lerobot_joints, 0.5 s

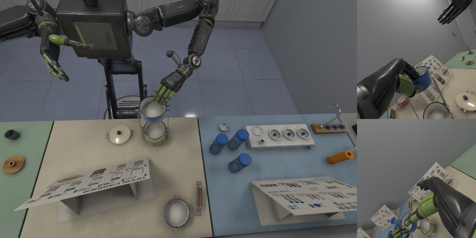R joints 108 32 -67 134 -128 88 -12, 409 23 1333, 44 87 -23, 85 -49 -18, 96, tips 15 -12 123, 21 106 124, 4 106 125, -13 107 122, -28 104 102. L joints 22 109 -38 124 39 22 63, 424 279 1139, 44 -55 -71, -64 36 -68, 8, tips 14 -29 124, 21 -53 125, 4 -51 124, -12 -49 122, -27 -70 109. Torso joints 463. Base. Camera 868 297 1764, -48 9 -87, 7 100 7
{"right_j1.pos": 107.8, "right_j2.pos": 32.4, "right_j3.pos": -66.5, "right_j4.pos": 134.1, "right_j5.pos": -127.8, "right_j6.pos": 87.6, "right_j7.pos": -12.5, "right_grip.pos": 100, "right_thumb_x.pos": 14.9, "right_thumb_y.pos": -12.1, "right_thumb_z.pos": 123.1, "right_index_x.pos": 21.1, "right_index_y.pos": 105.6, "right_index_z.pos": 124.2, "right_middle_x.pos": 3.9, "right_middle_y.pos": 106.3, "right_middle_z.pos": 125.3, "right_ring_x.pos": -12.6, "right_ring_y.pos": 106.7, "right_ring_z.pos": 121.6, "right_little_x.pos": -28.2, "right_little_y.pos": 104.4, "right_little_z.pos": 102.2, "left_j1.pos": 22.0, "left_j2.pos": 108.6, "left_j3.pos": -38.1, "left_j4.pos": 124.0, "left_j5.pos": 39.4, "left_j6.pos": 22.0, "left_j7.pos": 63.5, "left_grip.pos": 8, "left_thumb_x.pos": 14.4, "left_thumb_y.pos": -29.3, "left_thumb_z.pos": 124.1, "left_index_x.pos": 20.7, "left_index_y.pos": -52.5, "left_index_z.pos": 125.2, "left_middle_x.pos": 4.2, "left_middle_y.pos": -51.2, "left_middle_z.pos": 124.5, "left_ring_x.pos": -12.5, "left_ring_y.pos": -49.3, "left_ring_z.pos": 121.7, "left_little_x.pos": -27.1, "left_little_y.pos": -70.4, "left_little_z.pos": 109.3, "t1.pos": 463.2, "forward.pos": 0.0, "left.pos": 0.0, "turn_left.pos": 0.0}

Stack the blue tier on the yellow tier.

{"right_j1.pos": 107.7, "right_j2.pos": 32.4, "right_j3.pos": -66.6, "right_j4.pos": 134.0, "right_j5.pos": -127.8, "right_j6.pos": 87.5, "right_j7.pos": -12.6, "right_grip.pos": 100, "right_thumb_x.pos": 14.9, "right_thumb_y.pos": -12.0, "right_thumb_z.pos": 123.1, "right_index_x.pos": 21.1, "right_index_y.pos": 105.6, "right_index_z.pos": 124.3, "right_middle_x.pos": 3.9, "right_middle_y.pos": 106.3, "right_middle_z.pos": 125.3, "right_ring_x.pos": -12.6, "right_ring_y.pos": 106.7, "right_ring_z.pos": 121.6, "right_little_x.pos": -28.2, "right_little_y.pos": 104.3, "right_little_z.pos": 102.2, "left_j1.pos": 14.5, "left_j2.pos": 109.0, "left_j3.pos": -31.1, "left_j4.pos": 121.3, "left_j5.pos": 35.4, "left_j6.pos": 24.2, "left_j7.pos": 69.2, "left_grip.pos": 0, "left_thumb_x.pos": 14.0, "left_thumb_y.pos": -34.9, "left_thumb_z.pos": 122.9, "left_index_x.pos": 20.2, "left_index_y.pos": -48.7, "left_index_z.pos": 124.4, "left_middle_x.pos": 4.2, "left_middle_y.pos": -51.8, "left_middle_z.pos": 124.5, "left_ring_x.pos": -12.2, "left_ring_y.pos": -49.0, "left_ring_z.pos": 121.9, "left_little_x.pos": -27.0, "left_little_y.pos": -70.4, "left_little_z.pos": 109.3, "t1.pos": 463.2, "forward.pos": 0.1, "left.pos": 0.1, "turn_left.pos": 0.0}
